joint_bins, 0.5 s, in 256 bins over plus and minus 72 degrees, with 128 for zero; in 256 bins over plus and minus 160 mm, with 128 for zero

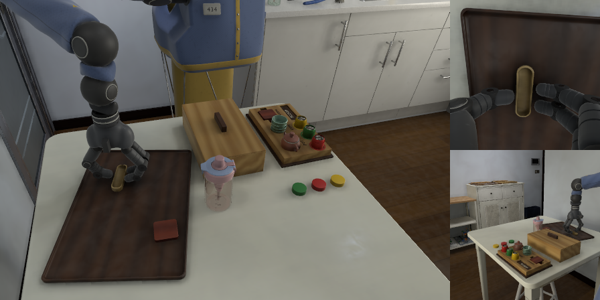R joints 121 61 -131 108 -73 10 61, 693 -488 20, 1 0 -100, 30 95 1, 33, tips 0 -29 158, 15 27 160, -15 27 160. Torso joints 502. Camera 1389 -462 636, -73 29 -62, 34 94 3

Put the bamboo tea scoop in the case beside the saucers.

128 128 128 128 128 128 128 38 128 131 128 128 123 127 128 123 128 128
